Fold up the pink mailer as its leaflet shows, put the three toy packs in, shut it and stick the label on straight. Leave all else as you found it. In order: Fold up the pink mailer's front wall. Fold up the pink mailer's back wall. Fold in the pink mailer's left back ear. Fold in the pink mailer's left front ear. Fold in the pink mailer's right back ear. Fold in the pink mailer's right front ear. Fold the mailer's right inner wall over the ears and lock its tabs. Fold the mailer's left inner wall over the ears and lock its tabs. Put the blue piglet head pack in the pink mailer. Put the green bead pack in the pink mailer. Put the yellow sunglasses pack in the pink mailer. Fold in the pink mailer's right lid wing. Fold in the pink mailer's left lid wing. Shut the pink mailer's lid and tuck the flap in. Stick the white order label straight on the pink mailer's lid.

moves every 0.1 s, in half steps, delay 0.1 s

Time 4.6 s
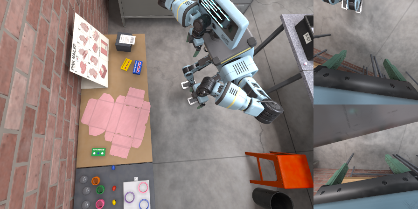C573 R571721412500600501531501405110e529685474 L573737328500600499531499405110e643678294

hold
R500496500 L500496500
R500488500e494508490 L500488500e503480506
R502476501e493508484 L500476500e506462510
R502468501e496496484 L500466500e506452510
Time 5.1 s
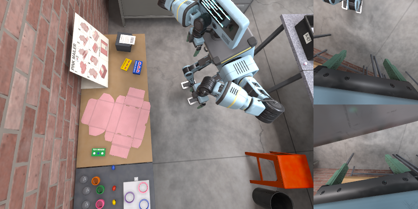C573 R571719412500600501531501405110e528685473 L573735328500600499531499405110e643677295

R500458500e498486487 L502458501e506448510
R500450500e503478488 L500448500499500502500e507446511
R500448500e504474489 L500446500e507446511
R500454500499500502500e504472493 L500454500e504450509
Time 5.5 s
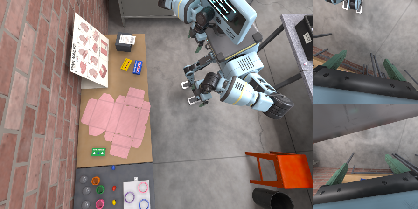C573 R572709412500600500531501405110e528682470 L574725328499600499531499405110e644665297

R500460500e503470495 L500460500e502452508
R500460500e505470496 L500460500e502452508
R500456500e505468496 L500456500e505452508
R502460501e505468496 L500460500e503454506
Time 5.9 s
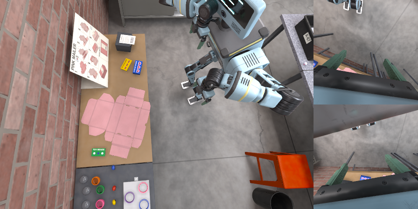C573 R572699412499600500531500405110e529676469 L574715328499600499531499405110e645654299

R502462501e505468499 L500460500e503454506
R500458500e506466497 L500456500e503452506
R500458500e505464499 L499456502e503452506
R500458500e507464500 L499458502e505450508
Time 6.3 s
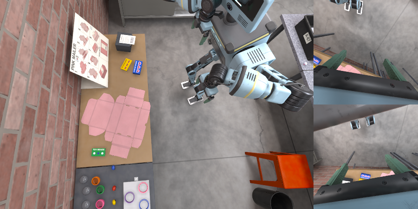C573 R572690412499600500531500405110e530669469 L574705328499600499531499405110e646644301

R500462500e507466500 L500462500e505452508
R500462500e509466501 L500462500e505452508
R500462500e508466502 L500462500e505452508
R500462500e511468502 L500462500e505452508
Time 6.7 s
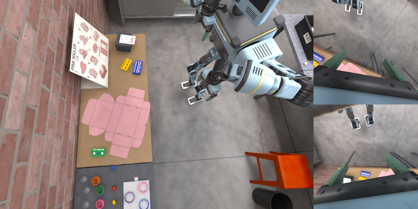C573 R572681412499600500531500405110e532661469 L574697328499600499531499405110e646633303

R500464500e510468503 L500464500e503452506
R498470499e511472504 L500470500e500452507
R497478501e511478509 L498480499e498454508
R496490500501500498500e507492504 L498492499501500498500e494470506
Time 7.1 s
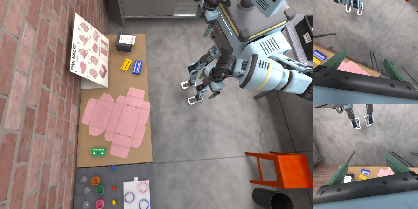C573 R572673412499600500531500405110e534654470 L574689328499600499531499405110e647623304

R496502500 L498502499
R498504499
L500496500
hold
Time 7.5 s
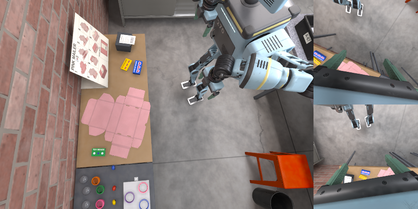C573 R571674412500600500531500405110e534654471 L573690328500600499531499405110e645619305

hold
hold
B501502499
B502504498
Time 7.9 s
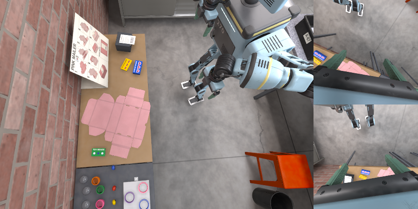C573 R571673412500600500531500405110e535654470 L573689328500600499531499405110e645619305

B503507497
B504510496
B505512495
B507515494
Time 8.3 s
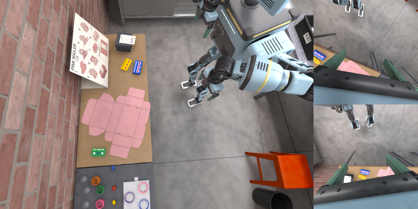C573 R571673409500600500530500405110e535654468 L572689325500600499530499404110e644619302

B508517493
B509519492
B509521491
B510523490
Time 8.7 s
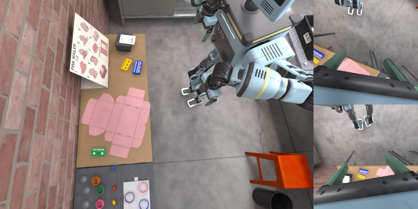C573 R569673402500600500528500404110e534654463 L568689318500600499527499404110e640619294

B512525489
B513527488
B513529487
B514531487
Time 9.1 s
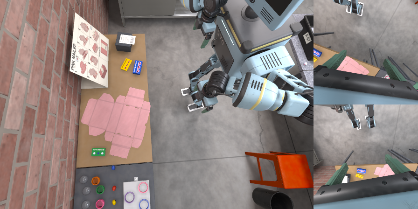C573 R566673393500600500525500403110e534654454 L563689309500600499524499403110e634619282

B515533486
B515534485
B516535485
B517536485
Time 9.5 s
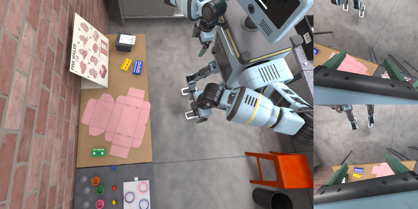C573 R563673380500600500521500402110e533654443 L556689296500600499520499402110e626619267

B517537485
B517538484
B517538483
B518539483
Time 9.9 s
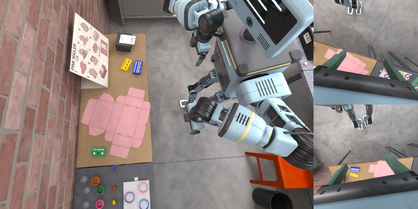C573 R558673366500600500516500401110e531654431 L547689283500600499515499401110e616619250

B518539483
B518539483
B518539483
L500500500 B518539483
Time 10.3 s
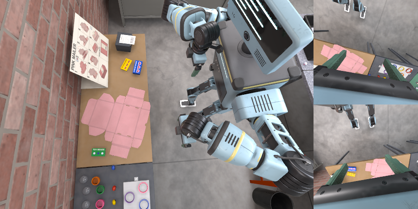C573 R552673352500600500511500401110e529654418 L537689269500600499510499400110e604619233

B518539483
B518539484
B517537484
B517536484
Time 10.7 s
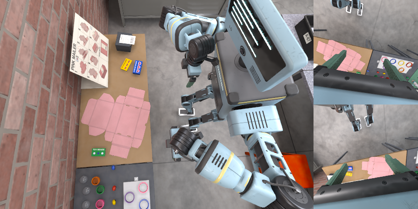C573 R546673337500600500506500400110e526654405 L526689256500600499505499400110e591619217

B516536485
B516535486
B515533486
B515532486
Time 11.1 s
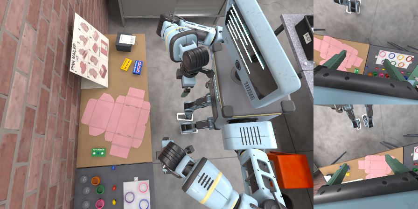C573 R540673325500600500501500400110e523654393 L516689244500600499500499400110e579619202

B514530487
B513528487
B512527488
B511525490
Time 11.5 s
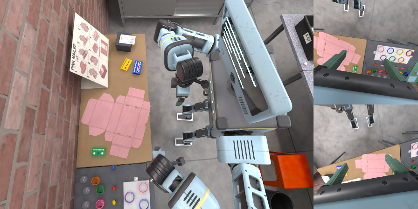C573 R533673315500600500497500400110e519654384 L507689236500600499496499400110e568619190

B510523491
B509520491
B508518492
B507516493
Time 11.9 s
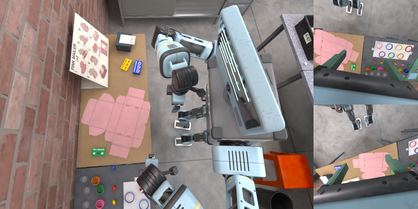C573 R529673308500600500494500400110e517654376 L500689229500600499493499400110e559619182

B506514494
B505511495
B504508496
B503506497
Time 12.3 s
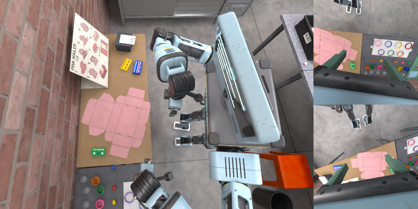C573 R526673303500600501492501400110e515654372 L496689225500600499491499400110e554619176

B502504499
hold
hold
hold
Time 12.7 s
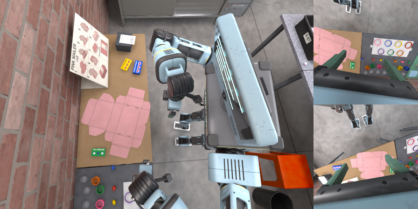C573 R525673302500600500492500400110e514654370 L495689224500600499491499400110e552619175

hold
hold
hold
E496504
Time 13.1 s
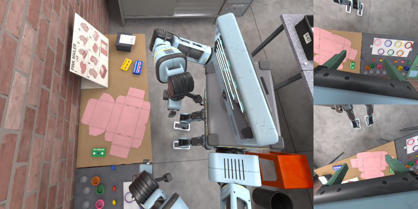C573 R525673303500600500492500400110e514654370 L495689224500600499491499400110e552619175

E476523
E445552
E418578
E407589
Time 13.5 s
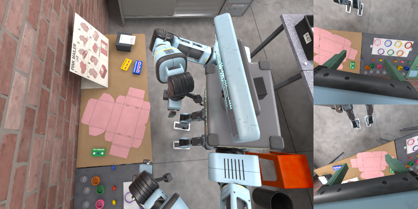C573 R526673303500600500492500400110e514654370 L495689224500600499491499400110e552619175

E419577
E448549
hold
hold
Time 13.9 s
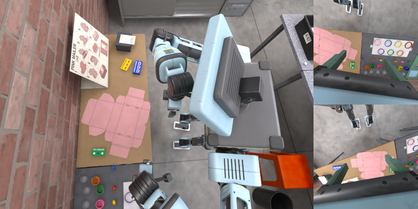C573 R525673303500600500492500400110e514654370 L495689224500600499491499400110e552619175

hold
hold
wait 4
R504502499499504496500
R508506497497508492500
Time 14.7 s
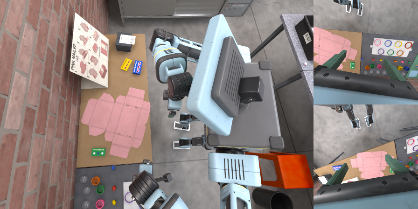C573 R526673303500600500492500400110e514654370 L495689224500600499491499400110e552619175

R509508497496510489500e501504508
R513508495495512487500e501504510
R517508494494516483500e501506510
R523510492494522477500e500510513
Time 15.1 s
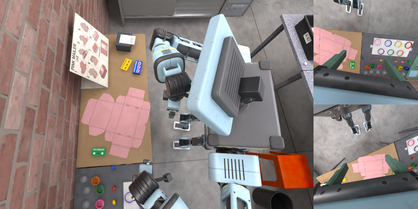C573 R528675302509600497483498401110e514655372 L495689224500600499491499400110e552619175

R525510491495526472500e501510515
R526508489496528470500e501510515
R530506488495532468500e502514518
R531504485497538461500e501520521
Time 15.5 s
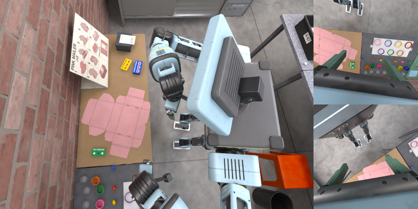C573 R534677299528595490463501407110e515657375 L495689224500600499491499400110e552619175

R533498484497540456500e503518522
R530494483500544451500e504518524
R529486479503548448500e505520526
R524482477507550442500e505524526
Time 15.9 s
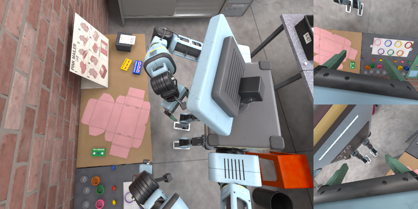C573 R541676296553581476438518424110e515660380 L495689224500600499491499400110e552619175

R517474475509552435500e507522527
R508468474513554430500e509524531
R497464473517554426500e509526531
R484460472521556421500e511526532
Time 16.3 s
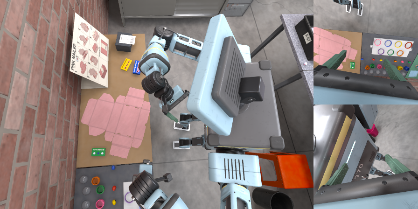C573 R544670290573552456432558455110e517665386 L495689224500600499491499400110e552619175

R467458473525556413500e512528534
R451460475526554406500e514526535
R433466477527552402500e516528535
R417472480528550397500e518526534
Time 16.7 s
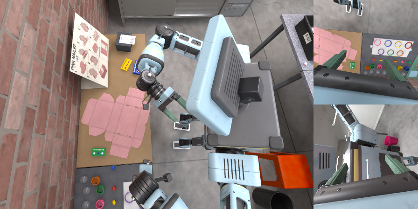C573 R535661284571513431475597492110e519671393 L495689224500600499491499400110e552619175

R399486489527548391500e520528533
R385500498526544387500
R373518506524542381500
R364542518520542376500
